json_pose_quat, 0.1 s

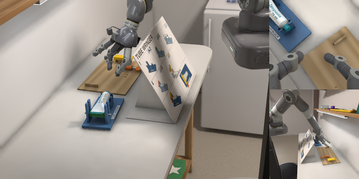R 554 -259 114, 43 24 -87, 49 -87 0, 43, tips 0 -34 176, 30 125 157, 0 32 178, -30 123 159. Base. Camera 524 1407 911, -3 -88 -48, -100 6 -5
{"arm": {"position": [0.554, -0.259, 0.114], "rotation": [0.065, -0.936, -0.244, -0.245], "gripper": 0.043, "thumb": [0.000, -0.034, 0.176], "index": [0.030, 0.125, 0.157], "middle": [0.000, 0.032, 0.178], "ring": [-0.030, 0.123, 0.159]}, "base": [0.000, 0.000, 0.000]}

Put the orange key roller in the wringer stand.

{"arm": {"position": [0.543, -0.290, 0.113], "rotation": [0.034, -0.956, -0.182, -0.228], "ring": [-0.030, 0.125, 0.156]}}
